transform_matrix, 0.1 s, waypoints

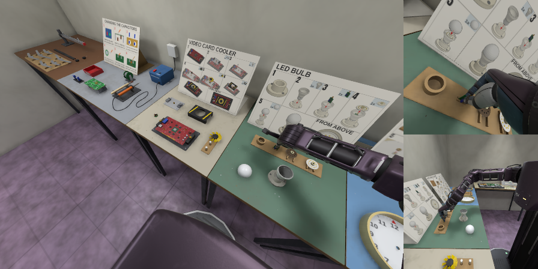R 569 -77 35, 0 -1 -100, 98 -19 0, 0, tips 12 35 105, 14 43 105, 5 37 58, -8 34 52, -17 34 47. Base. Camera 114 38 549, 50 32 -80, 54 -84 0
matrix: 0.195 0.981 0.001 0.569 0.981 -0.195 -0.005 -0.077 -0.005 0.002 -1.000 0.035; gripper: 0.000; thumb: 0.012 0.035 0.105; index: 0.014 0.043 0.105; middle: 0.005 0.037 0.058; ring: -0.008 0.034 0.052; little: -0.017 0.034 0.047
base: 0.000 0.000 0.000

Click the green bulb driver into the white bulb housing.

matrix: 0.186 0.983 -0.006 0.569 0.983 -0.186 0.001 -0.076 -0.001 -0.006 -1.000 0.045; thumb: 0.016 0.062 0.090; index: 0.020 0.018 0.091; middle: 0.005 0.037 0.055; ring: -0.008 0.034 0.049; little: -0.018 0.033 0.044
